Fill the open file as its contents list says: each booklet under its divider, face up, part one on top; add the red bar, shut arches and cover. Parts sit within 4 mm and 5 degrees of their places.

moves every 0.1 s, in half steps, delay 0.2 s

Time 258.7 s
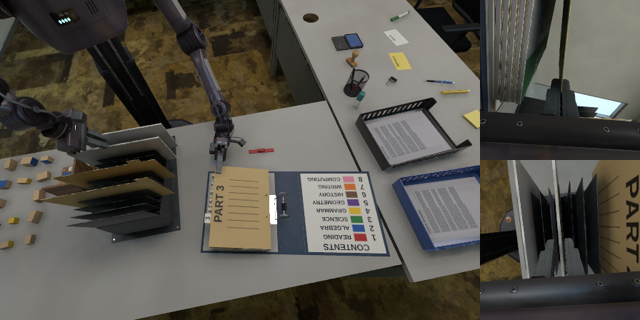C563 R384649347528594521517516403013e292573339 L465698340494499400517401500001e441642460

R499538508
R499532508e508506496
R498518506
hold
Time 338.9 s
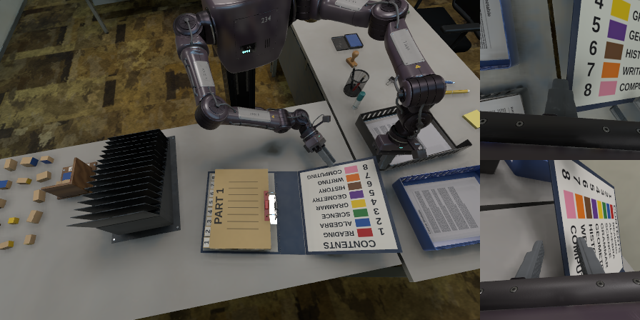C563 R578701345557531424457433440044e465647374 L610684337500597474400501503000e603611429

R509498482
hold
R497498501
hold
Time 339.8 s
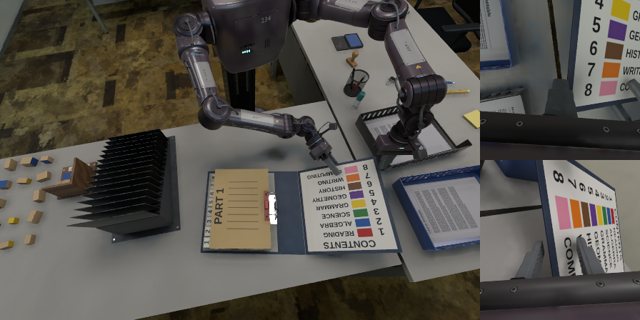C563 R580702341557532424457433440044e467648375 L611684337500596474400501503000e603611429

L529490568478500501540
L511486587478500501540
R494488500499504496500 L500484594480500501540
R490480498499508491500 L493486591483500500540
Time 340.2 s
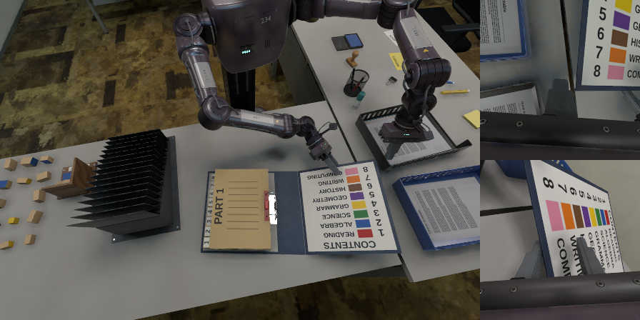C563 R580702341557531424456433440044e467648375 L618682353499591458400500503005e620614452

R485478499502510488500 L493490574487500502540
R484478498503514486497 L494492553491500501540
R482476498505518485500 L496496528496502501539
R477474498505520485500
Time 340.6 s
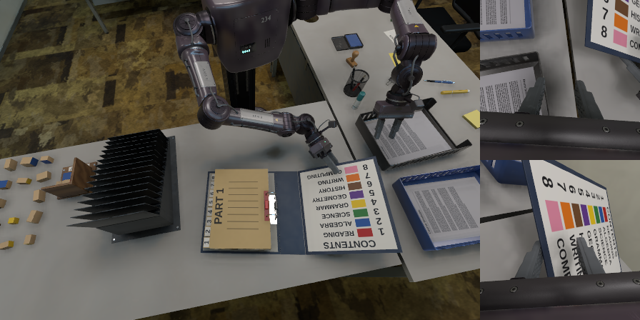C563 R578697341552528419445438444045e466648374 L617680367499586450400500503062e626617475

R473470499507522481500
R468468499509524480500
R465468498512526479494
R462470499513526477491
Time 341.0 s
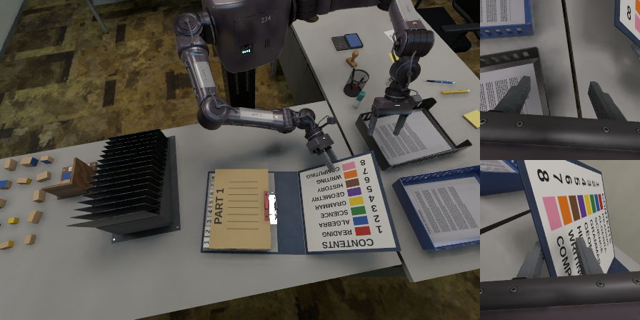C563 R573692341543527414431448449042e465648374 L617680367498586450400500503080e626618476

R460472500513524475500
R458474500514522473500
R455476501514518473500
R453478502517516472497
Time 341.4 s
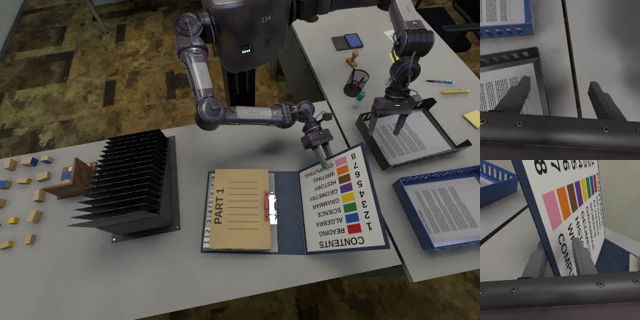C563 R565686341532529410415468459033e462649374 L617680367498587450400500503080e626618476

R453480502517512470500
R454484503515510469500
R454484503513508469500
R454484503512506468500
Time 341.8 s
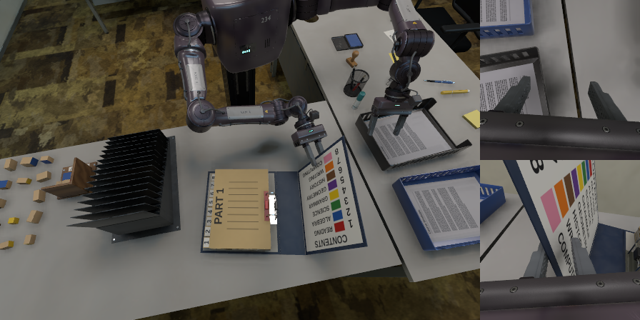C563 R555682341531534411407492465030e453650373 L617680367498587450400500504080e626618476

R454484503512504466500
R454484505512502466500e440506502
R452484504510502467500e439498504
R452484504508502467500e444500507
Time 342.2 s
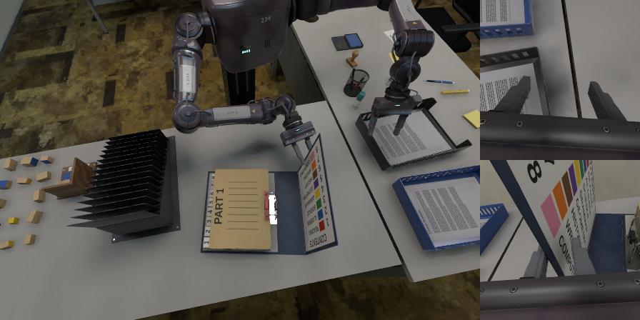C563 R545679341536534413407520469030e440650373 L617680367498587450400500504080e626618476

R450488503508504465497e445502510
R450490503508504465500e447502513
R448492503507504464500
R448494503506504466496
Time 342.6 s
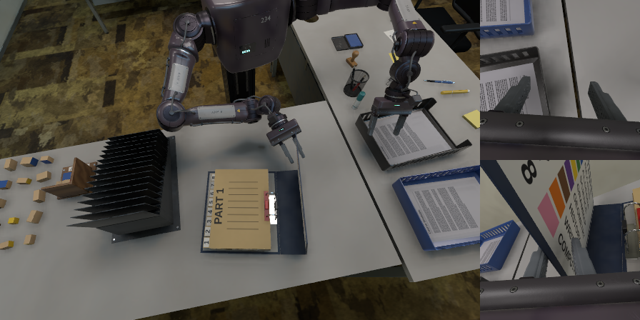C563 R535675342543530415415545473030e428649374 L617680367498587450400500503080e626618476

R446496504506504466500
R446498504505504463500
R443502505507506464500
R439506504506506466496e453500525
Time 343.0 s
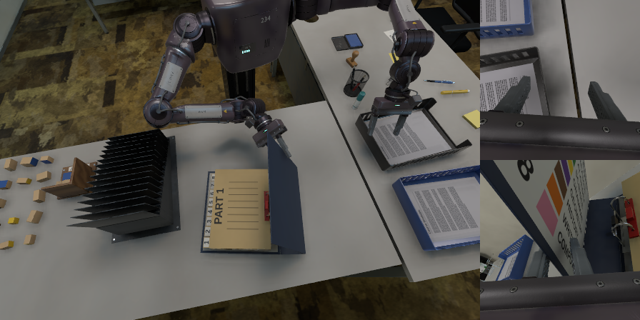C563 R522675342548521415432570479026e416650379 L617680367498587450400500504080e626618476

R437510503506506466500e452496527
R435516504508508467495e453498530
R435522504512508468500e455496531
R435528504513508469500e457492531
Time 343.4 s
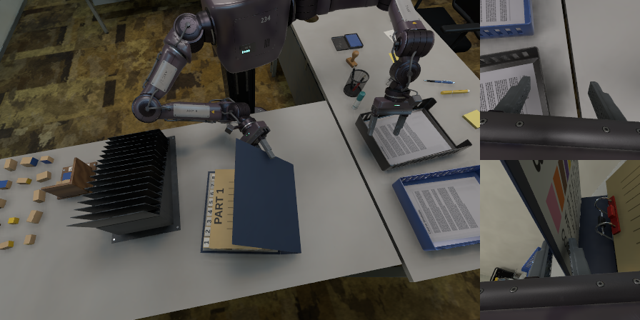C563 R510677342548515413448585486017e405650385 L617680367498587450400500504080e626618476

R437536503515508471500
R444540503516508474504
R450540503516506478500
R458538504515504482506
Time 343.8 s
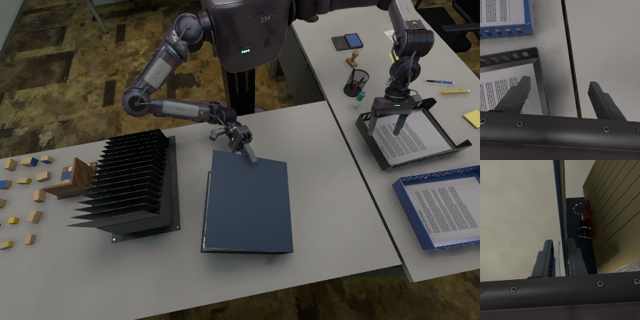C563 R496685343546515412468595499017e396648392 L617680367498587450400500504080e626618476

R467536503511504487500
R473532503510504489500
R478524501509504493500
R487516502506502496500
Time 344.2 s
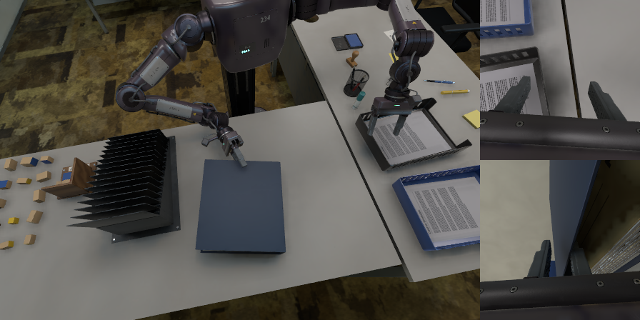C563 R489693343545518412479597509024e392647396 L617680367498587450400500503080e626618476

R493508502
R497504503501500498500
hold
hold
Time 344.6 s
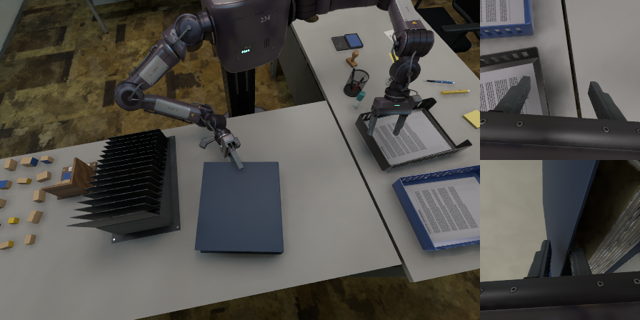C563 R487696343544519413482598512023e391647397 L617680367498587450400500504080e626618476

hold
hold
hold
L500500500
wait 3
R491496520
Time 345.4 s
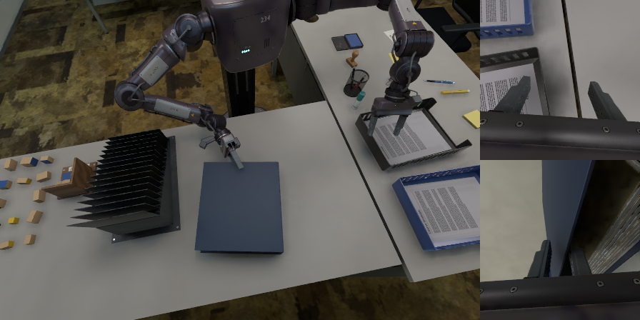C563 R487696343544519412482598512023e391647397 L617680367498587450400500504080e626618476

R481494540
R475494553e490496509
R470494555500500500540e485496518
R453496547500500500540
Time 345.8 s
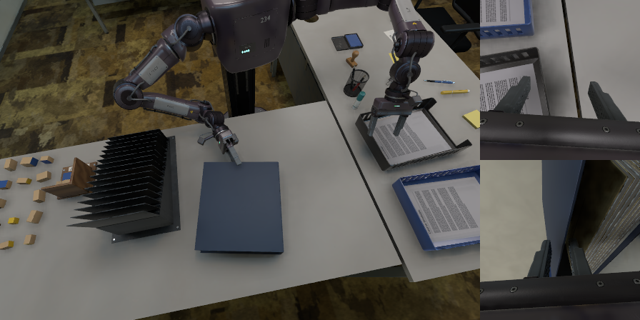C563 R483695351545520413482598513023e389646399 L617680367498587450400500504080e626618476

R431498537500500500540
R418498528498500499540
R417500525498500499540
R431500520500500500540
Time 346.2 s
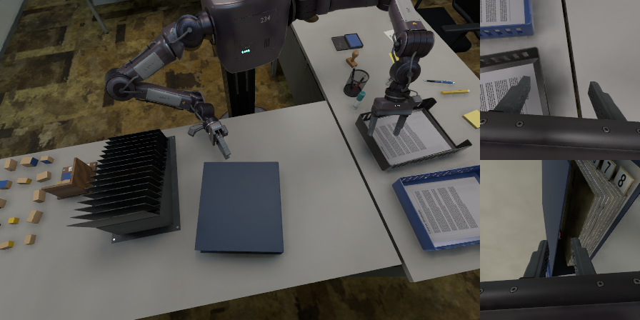C563 R470694358544520413481597512045e381639408 L617680367498587450400500504080e626618476

R451498512500500500531
R476500506
R492500504
hold
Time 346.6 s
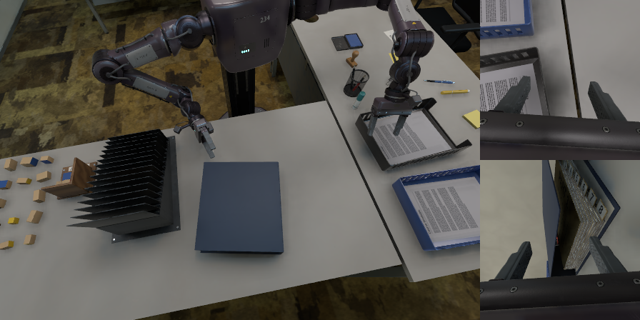C563 R459694361545519413481598512090e376630415 L617680367498587450400500504080e626618476

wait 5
R500500500
hold
R500498500
hold
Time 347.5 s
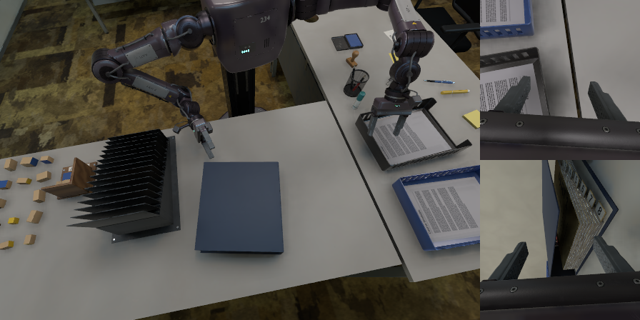C563 R459694361544519413481598512090e376630415 L617680367498587450400500504080e626618476

hold
hold
hold
hold
